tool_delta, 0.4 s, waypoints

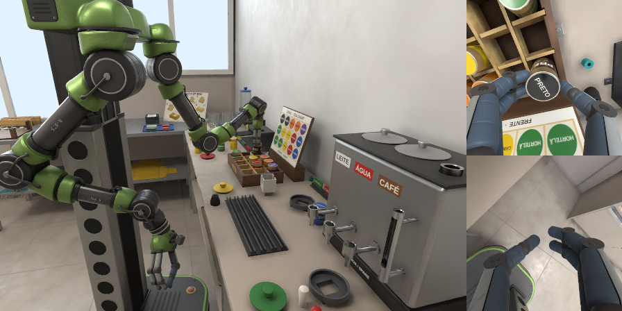R -197 618 619, 12 78 -61, -51 -48 -71, 12, tips 0 -15 146, 12 14 147, -12 14 147. L 138 454 1483, 0 100 -1, 15 1 99, 40, tips 0 28 145, 12 -28 146, -12 -29 147. Base. Camera 1358, 0 34 94, 100 0 0

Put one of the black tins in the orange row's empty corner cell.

R500500500500500500499t500500500i500499500m500500500 L500500539500500500486t500486496i500512497m500514497 B500500500
